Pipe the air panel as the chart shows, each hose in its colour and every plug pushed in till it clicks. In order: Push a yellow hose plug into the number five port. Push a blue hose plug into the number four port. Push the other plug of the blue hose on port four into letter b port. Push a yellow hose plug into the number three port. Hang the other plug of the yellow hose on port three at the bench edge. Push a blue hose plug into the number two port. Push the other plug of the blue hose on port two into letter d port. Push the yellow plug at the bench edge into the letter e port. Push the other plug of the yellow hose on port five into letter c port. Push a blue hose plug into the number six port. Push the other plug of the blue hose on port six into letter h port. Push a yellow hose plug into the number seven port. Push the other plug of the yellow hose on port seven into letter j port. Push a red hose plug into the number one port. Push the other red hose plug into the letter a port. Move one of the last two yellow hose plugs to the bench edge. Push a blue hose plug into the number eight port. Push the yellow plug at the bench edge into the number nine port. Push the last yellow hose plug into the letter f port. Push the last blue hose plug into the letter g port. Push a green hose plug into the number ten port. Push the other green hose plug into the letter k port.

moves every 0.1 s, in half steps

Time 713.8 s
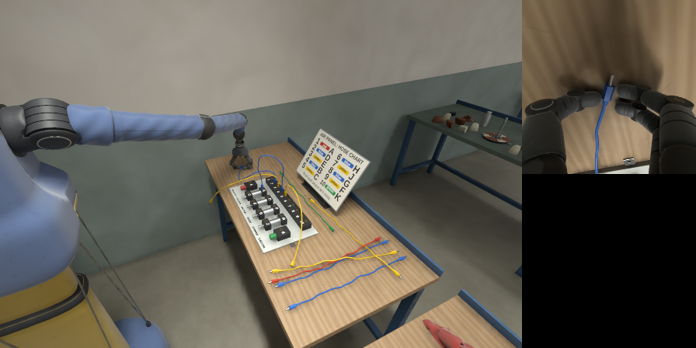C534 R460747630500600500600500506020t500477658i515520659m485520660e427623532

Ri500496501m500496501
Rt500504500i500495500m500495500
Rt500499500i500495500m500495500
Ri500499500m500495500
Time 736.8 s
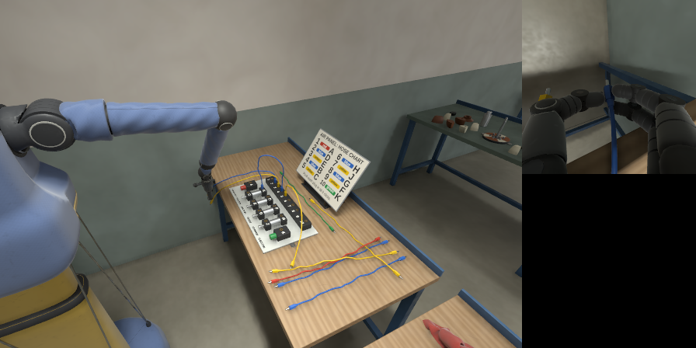C534 R408766589491590542476457587008t500483659i515513660m485513660e457598502

Rt500502498i500497498m500497498
Rt500509494i500491495m500492496
Rt500514490i500486491m500488493
Rt500512492i500487492m500492495
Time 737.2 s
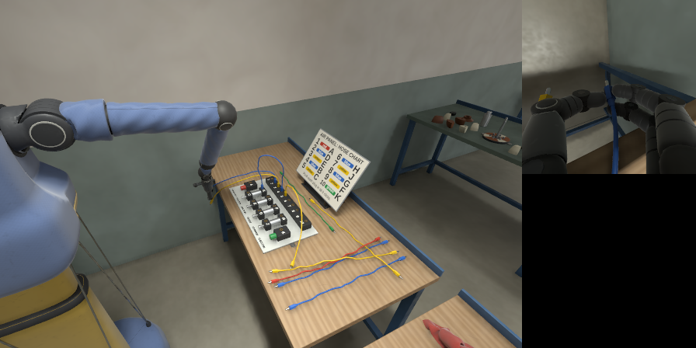C534 R408766589491590542476457587003t500485658i515514661m485506657e457598502

Rt500511494i500487494m500496499
Rt500508496i500489495m500500502
Rt500505498i500491497m500503503
Rt500503499i500492497m500503503
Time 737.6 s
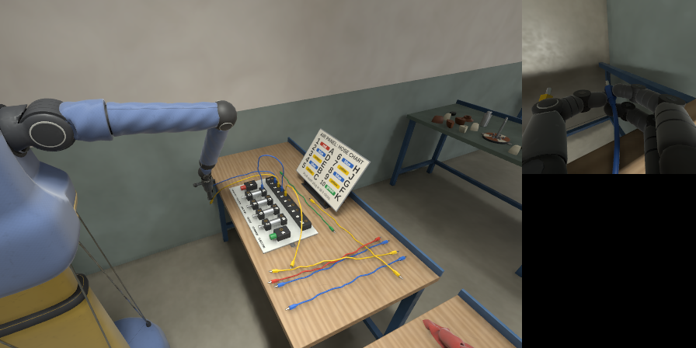C534 R408766589491590542476457587001t500486658i515514662m485503656e457598502

Rm500503503
Rt500502499i500493497m500503503
Rt500502499
hold
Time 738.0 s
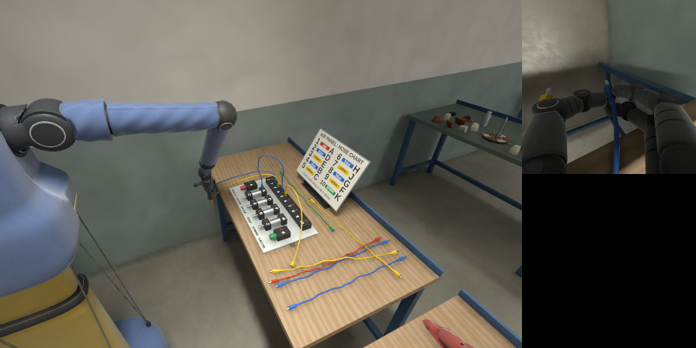C534 R408766589491590542476457587002t500485659i515513662m485506659e457598502

Ri500494497m500502501
Rt500502499
Ri500495497
hold
Rt500501499
